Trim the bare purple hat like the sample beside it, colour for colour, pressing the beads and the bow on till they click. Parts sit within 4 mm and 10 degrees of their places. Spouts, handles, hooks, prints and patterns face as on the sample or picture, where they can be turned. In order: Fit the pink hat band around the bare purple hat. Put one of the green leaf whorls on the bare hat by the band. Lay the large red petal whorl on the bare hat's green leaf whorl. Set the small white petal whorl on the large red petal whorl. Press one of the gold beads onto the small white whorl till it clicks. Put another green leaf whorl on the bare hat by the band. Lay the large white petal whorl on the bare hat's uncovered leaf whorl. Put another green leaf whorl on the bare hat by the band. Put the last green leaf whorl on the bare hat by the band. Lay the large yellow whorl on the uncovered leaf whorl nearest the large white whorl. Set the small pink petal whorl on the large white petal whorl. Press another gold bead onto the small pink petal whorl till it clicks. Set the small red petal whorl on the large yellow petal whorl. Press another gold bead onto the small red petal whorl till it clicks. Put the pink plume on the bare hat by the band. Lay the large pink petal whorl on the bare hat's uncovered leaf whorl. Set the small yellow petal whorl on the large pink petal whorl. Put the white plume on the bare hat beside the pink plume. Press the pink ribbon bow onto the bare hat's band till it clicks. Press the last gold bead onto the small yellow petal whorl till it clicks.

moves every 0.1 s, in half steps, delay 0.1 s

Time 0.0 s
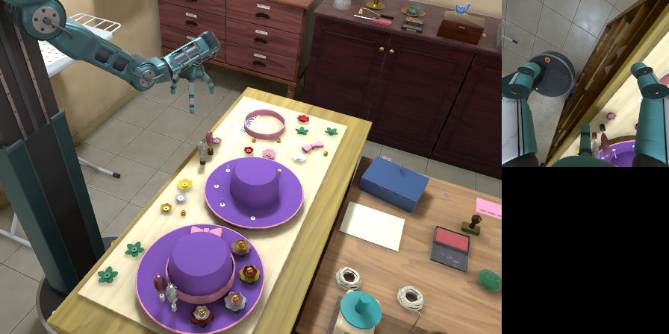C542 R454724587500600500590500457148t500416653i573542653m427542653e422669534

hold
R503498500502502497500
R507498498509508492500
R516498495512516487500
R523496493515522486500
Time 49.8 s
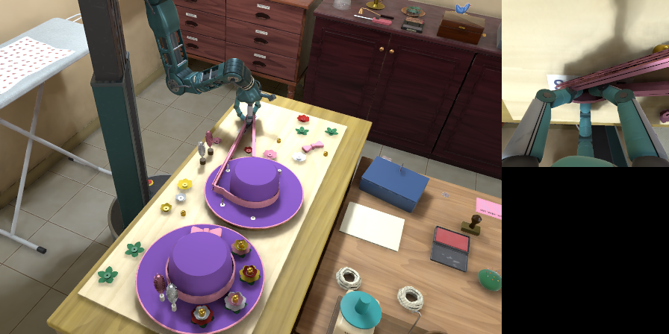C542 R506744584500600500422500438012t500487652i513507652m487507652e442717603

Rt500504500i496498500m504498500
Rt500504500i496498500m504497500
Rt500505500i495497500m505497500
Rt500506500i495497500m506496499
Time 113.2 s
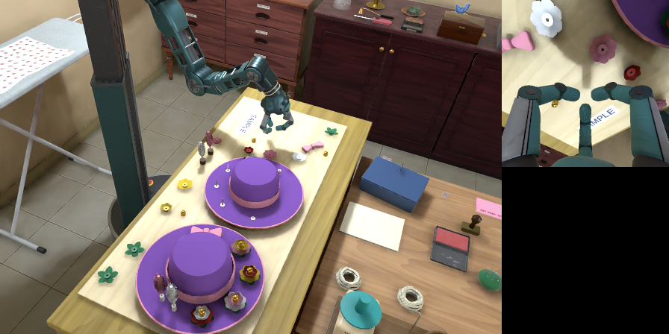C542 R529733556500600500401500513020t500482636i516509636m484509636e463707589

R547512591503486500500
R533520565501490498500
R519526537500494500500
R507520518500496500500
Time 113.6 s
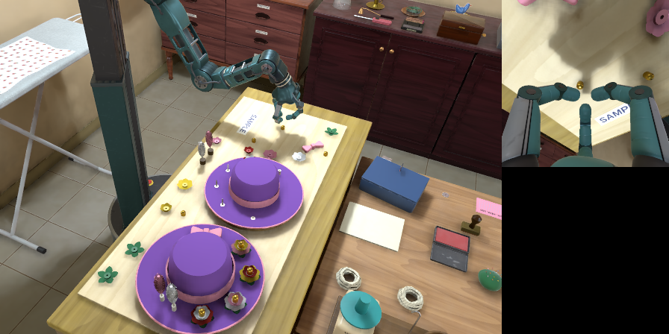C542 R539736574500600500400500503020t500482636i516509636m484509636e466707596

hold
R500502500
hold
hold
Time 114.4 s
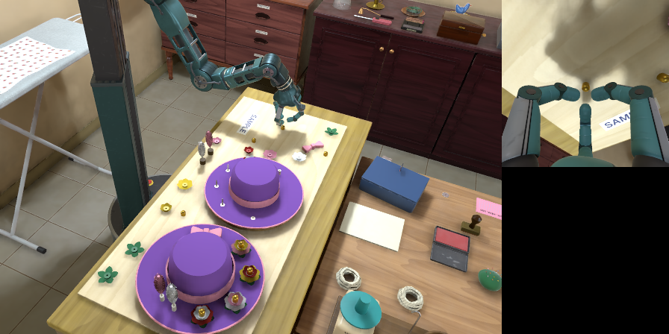C542 R540741576500600500400500501020t500482636i516509636m484509636e466708597

R501536498
R500522500
hold
hold
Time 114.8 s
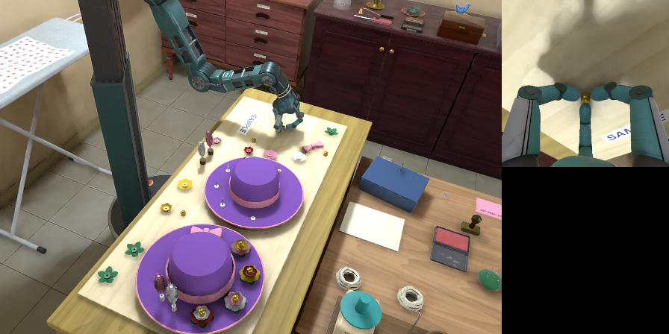C542 R540748576500600500400500501020t500482636i516509636m484509636e463709598

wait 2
Rt500505500i496498500m504498500
hold
Ri496498500m504498500
Rt500504500i496497500m504498500
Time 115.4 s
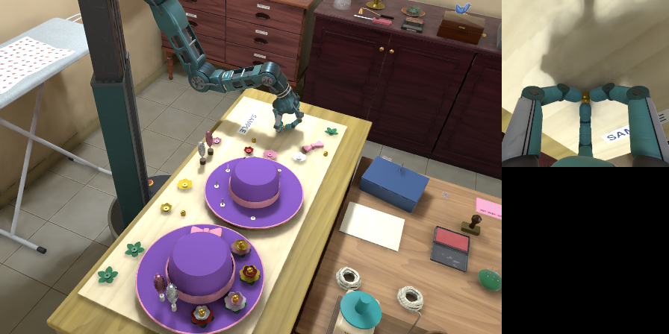C542 R540748576500600500400500501013t500486636i513508637m487508636e463709598

Rt500499500i499500500m501500500
Rt500501499i497498498m503498498
Rt500503497i495497495m505497495
Rt500505496i493496494m507496494
Ri494496495m506496495
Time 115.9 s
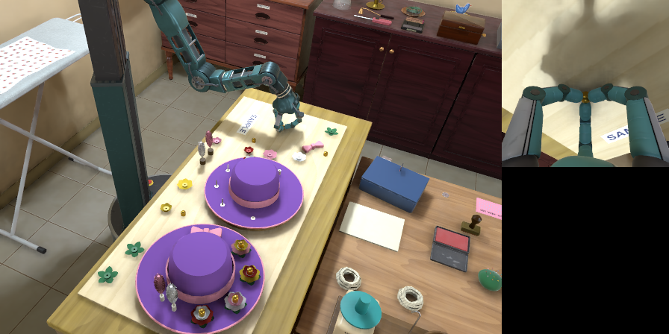C542 R540748576500600500400500501011t500487636i512507636m488507636e463709598

Rt500504498i494497496
Rt500503498
hold
hold
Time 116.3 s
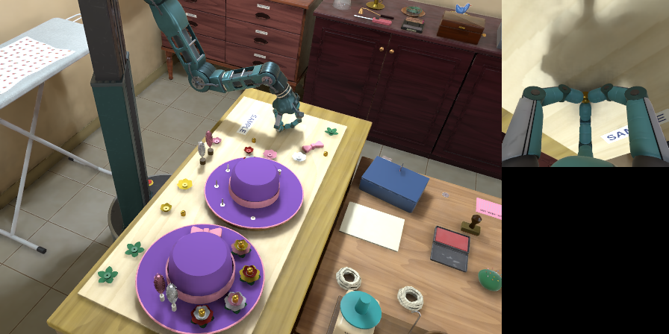C542 R540748576500600500400500501010t500487635i512507636m488507636e463709598

R498480496
R494462488500502500500
R482456461500508500500
R468460436500514500500
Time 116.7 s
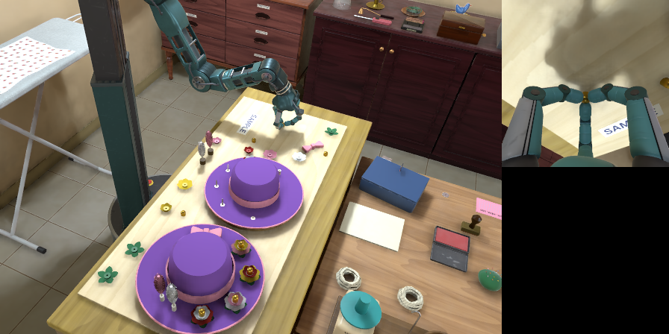C542 R539743574500600500400500502010t500487635i512507636m488507636e464709597

R459466419500518500500
R455472413500518500500
R454474412500518500500
R455474413500518500500
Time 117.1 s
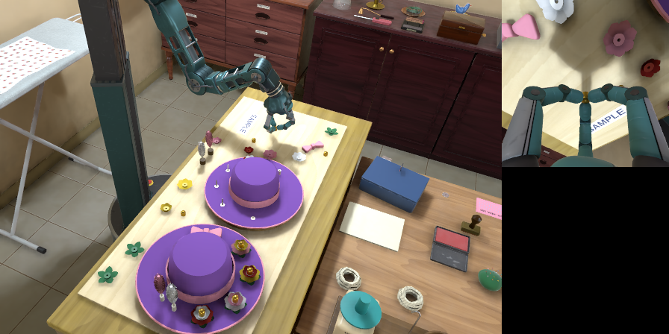C542 R530736556500600500401500515010t500487635i512507636m488507636e462708591

R455474413499518502500
R456474412499518502500
R455474413502518501500
R454474412500518500500
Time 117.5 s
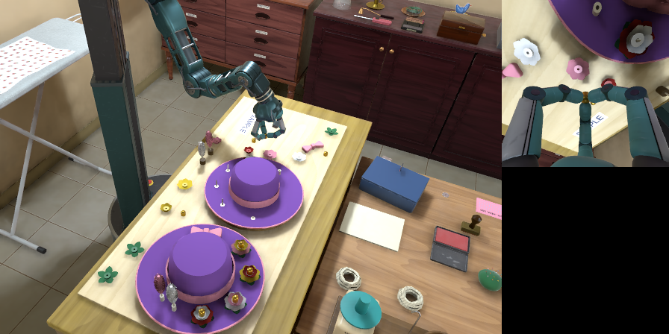C542 R520730538500600500404500528010t500487635i512507636m488507636e461706582

R455474413499516502500
R459480419499516502500
R469496439500512500500
R479512464500506500500
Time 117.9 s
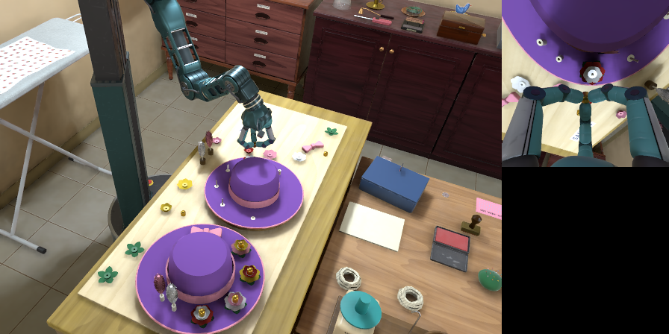C542 R510725520500600501408500540010t500487635i512507636m488507636e459701572

R492512484
R498506496497502500500
hold
hold
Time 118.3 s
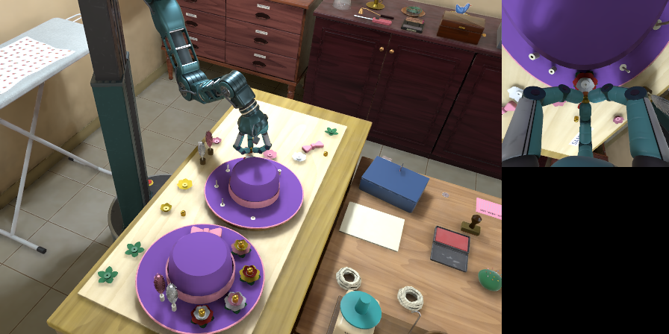C542 R509727517500600500409500542010t500487635i512507636m488507636e458701570

hold
R500516500t500505497i492495494m508495494
R503532500t500511493i485491487m515491487
R502534501t500516488i478487479m522487479
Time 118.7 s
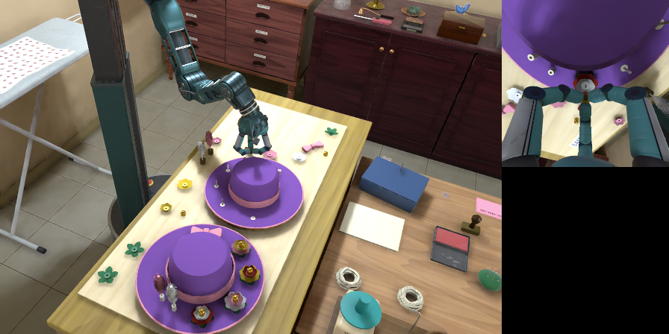C542 R509730517500600500409500542010t500488635i512507636m488507636e457702571

R500526500i478487478m522487478
R500520500i478487478m522486478
R500518500
R499514502
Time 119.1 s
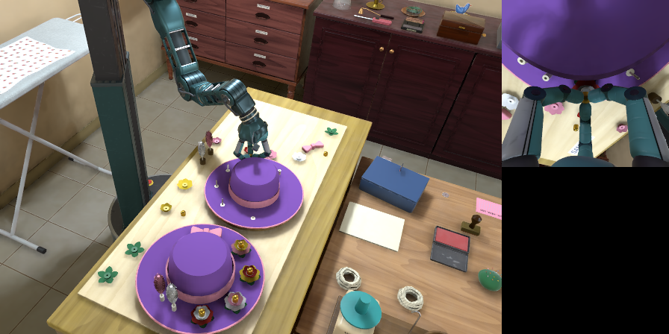C542 R509735516500600500409500542010t500488635i512507636m488507636e456703572

hold
hold
R502512501
R502518501
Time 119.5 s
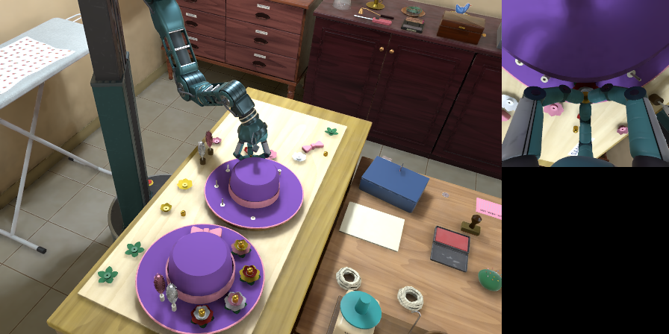C542 R509736516500600500409500542010t500488635i512507636m488507636e456703572

R500520503
hold
hold
R500512503
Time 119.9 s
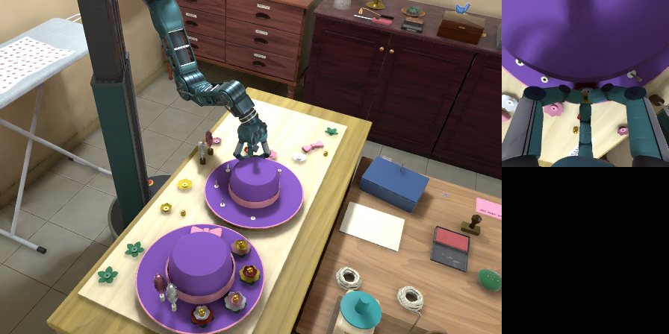C542 R509736516501600499409501542010t500488635i512507635m488507635e456703573

R500506503t500516487
R502500501
R500494503
R500492503
